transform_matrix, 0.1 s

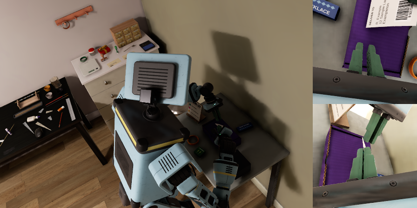R 443 8 143, 36 86 -36, 71 0 71, 0. L 497 95 106, 0 -50 -87, -100 1 -1, 10. Base. Camera -86 -811 1392, 17 70 -70, 87 -44 -22
right matrix: -0.608 0.705 0.365 0.443 0.512 -0.003 0.859 0.008 0.607 0.709 -0.359 0.143; gripper: 0.000
left matrix: -0.011 -1.000 0.000 0.497 -0.866 0.009 -0.500 0.095 0.500 -0.005 -0.866 0.106; gripper: 0.010
base: 0.000 0.000 0.000

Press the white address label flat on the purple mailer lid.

right matrix: -0.602 0.711 0.363 0.448 0.514 -0.002 0.858 0.017 0.611 0.703 -0.364 0.142
left matrix: -0.011 -1.000 0.000 0.497 -0.865 0.010 -0.501 0.095 0.501 -0.005 -0.865 0.106
